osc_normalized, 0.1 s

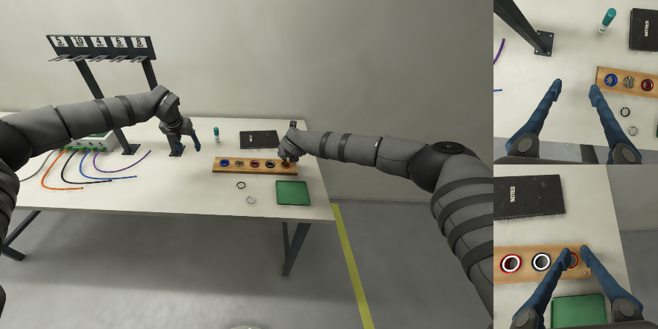R 756 -138 866, 61 -9 -79, 9 -98 18, 21. L 705 282 945, 38 0 -92, 0 -100 0, 60. Camera 102 6 1431, 72 5 -69, 7 -100 0

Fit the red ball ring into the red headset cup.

[0.001, 0.003, -0.039, -0.007, -0.001, 0.000, 0.66, 0.000, 0.000, 0.000, 0.000, 0.000, 0.000, 0.03]
